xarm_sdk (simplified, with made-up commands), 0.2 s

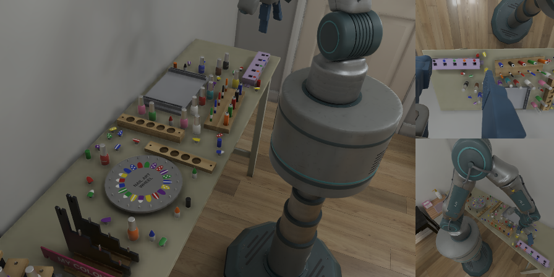R 420 -244 1078, 0 0 -100, 0 100 0, 90. Base. Camera -248 969 1672, 46 -61 -64, -78 -63 5
arm.set_servo_cartesian([420.1, -244.0, 1077.9, 179.9, -0.1, -180.0])
arm.set_gripper_position(850)
base.move(0.0, 0.0, 0.0)

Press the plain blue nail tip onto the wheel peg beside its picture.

arm.set_servo_cartesian([420.3, -244.5, 1077.6, 179.9, -0.1, -180.0])
